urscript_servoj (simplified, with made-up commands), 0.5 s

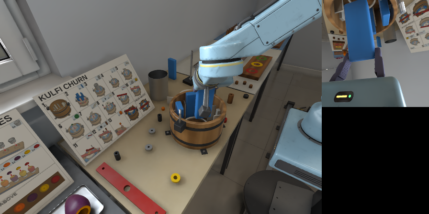R joints -63 26 -14 97 -59 77 91, 453 315 263, 47 -44 -77, 69 73 0, 55. Torso joints 472. Base. Camera 240 742 564, 52 -59 -62, -78 -62 -6
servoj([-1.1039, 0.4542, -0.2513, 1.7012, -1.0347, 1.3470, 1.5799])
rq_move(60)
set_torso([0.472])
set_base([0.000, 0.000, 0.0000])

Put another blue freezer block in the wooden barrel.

servoj([-1.1059, 0.4855, -0.2486, 1.7214, -1.0238, 1.3191, 1.6432])
rq_move(92)
